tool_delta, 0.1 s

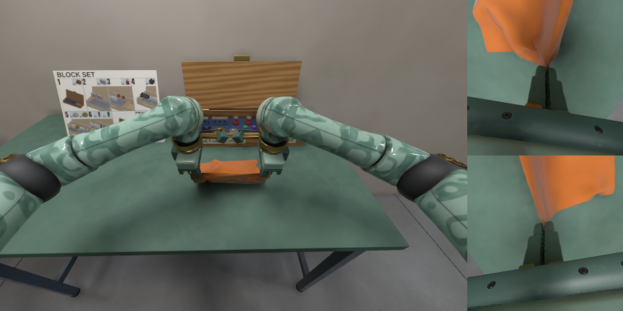R 92 387 338, -1 99 12, -1 -12 99, 2. L -111 387 338, 0 99 11, 0 11 -99, 3. Base. Head 0 43. Camera 1342, 0 68 73, 100 0 0

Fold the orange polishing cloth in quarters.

R498484513502500500499 L498516512498499500499 B500500500 E500500
